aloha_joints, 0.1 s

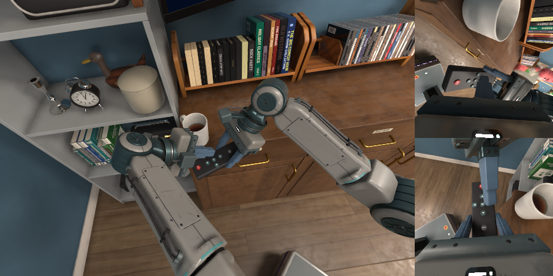R joints 22 0 93 28 -98 -55, 635 -147 86, 26 46 -85, 89 -46 2, 52. L joints 51 -17 36 40 -99 10, 667 -119 114, -35 -71 -61, 3 -67 75, 0. Torso joints 882. Camera 479 76 577, 39 -41 -83, -79 -61 -8
[0.897, -0.301, 0.630, 0.707, -1.728, 0.177, 0.00, 0.389, 0.005, 1.624, 0.484, -1.702, -0.957, 0.47, 0.882]

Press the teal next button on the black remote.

[0.902, -0.305, 0.587, 0.702, -1.695, 0.155, 0.00, 0.389, 0.005, 1.625, 0.485, -1.702, -0.956, 0.38, 0.882]
